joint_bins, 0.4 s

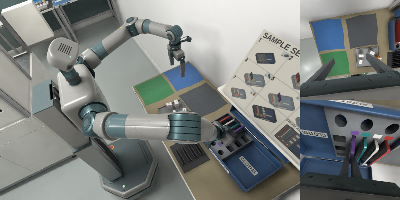R joints -58 140 7 103 -6 -21 -37, 716 -443 87, 68 4 -73, -6 100 0, 9. L joints 99 17 -87 87 99 -96 71, 630 29 269, 0 0 -100, 0 -100 0, 128. Torso joints 705. Base. Camera 239 -775 1078, 13 63 -77, 90 -40 -18

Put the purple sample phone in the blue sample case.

122 127 131 126 126 126 128 0 128 128 128 128 128 128 128 255 128 128 128 128
